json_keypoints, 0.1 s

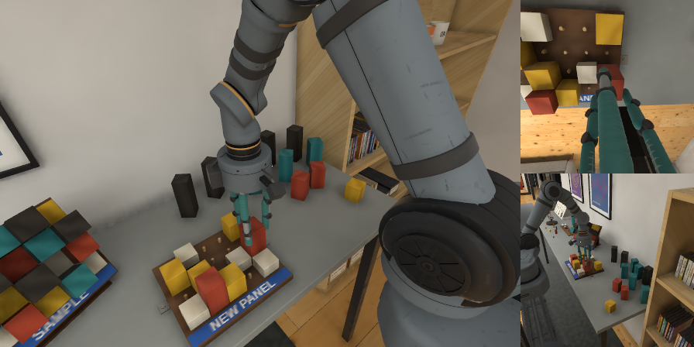R 446 162 111, 0 0 -100, 67 -74 0, 51. Base. Camera 89 398 557, 65 -50 -57, -63 -77 -5
{"arm": {"points": [445.2, 162.2, 231.3, 421.8, 188.6, 111.2, 469.3, 135.9, 111.4]}, "base": [0.0, 0.0, 0.000]}

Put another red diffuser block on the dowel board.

{"arm": {"points": [444.2, 162.8, 220.9, 427.5, 182.1, 100.8, 462.1, 143.6, 100.9]}, "base": [-0.1, 0.0, 0.000]}
